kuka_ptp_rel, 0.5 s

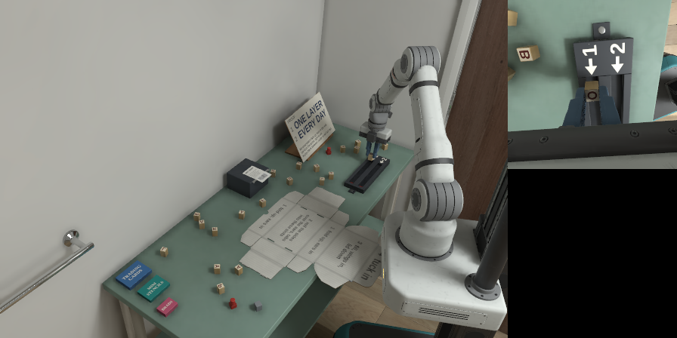R joints 75 43 99 0 38 39, 201 -535 59, 0 1 -100, -91 42 1, 17. Torso joints 516. Base. Camera 365 1089 1123, 15 -79 -59, -98 -19 1

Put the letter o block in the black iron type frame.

PTP_REL {A1 0.35, A2 2.28, A3 -0.75, A4 0.04, A5 -1.51, A6 -0.38}
GRIP(0.3)
